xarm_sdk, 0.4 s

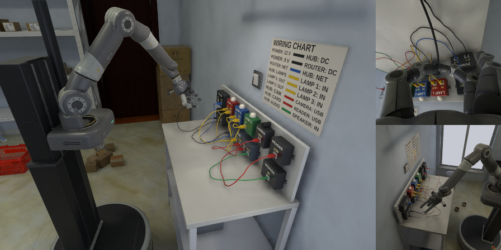R 584 360 190, 48 -11 -87, 29 96 4, 4, tips 0 -18 158, 30 95 176, 0 10 161, -30 95 176. Camera 507 -860 671, 4 89 -45, 100 -4 -1
arm.set_servo_cartesian([584.0, 360.1, 190.1, 177.3, 29.6, 161.6])
arm.set_gripper_position(21)
arm.move_thumb(0.0, -17.6, 158.3)
arm.move_index(30.3, 94.9, 176.1)
arm.move_middle(0.0, 9.5, 160.9)
arm.move_ring(-30.3, 94.5, 176.3)

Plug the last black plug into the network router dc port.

arm.set_servo_cartesian([632.3, 435.3, 193.1, 176.7, 29.5, 177.7])
arm.set_gripper_position(0)
arm.move_thumb(0.0, -0.9, 147.1)
arm.move_index(30.3, 95.4, 176.3)
arm.move_middle(0.0, -14.4, 144.2)
arm.move_ring(-30.3, 94.3, 176.1)
